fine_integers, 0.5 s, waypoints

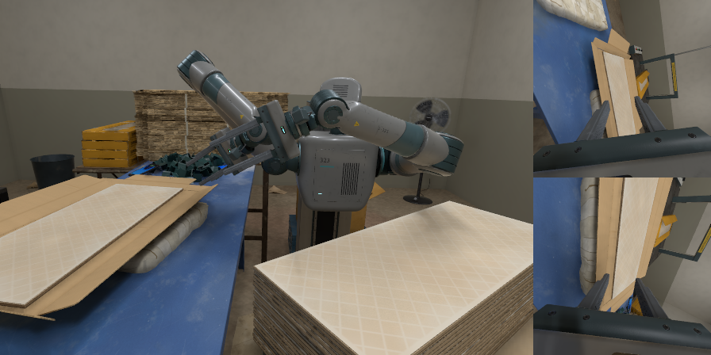R 341 -487 218, -32 -78 -54, -10 -54 84, 60. L 576 -376 316, -2 -90 -43, -8 -43 90, 58. Camera 1285 -273 465, -96 0 -27, -1 100 2
34086,-48695,21806,21363,-2951,-3015,5956,57639,-37563,31593,20169,-973,340,5816

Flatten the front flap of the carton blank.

done
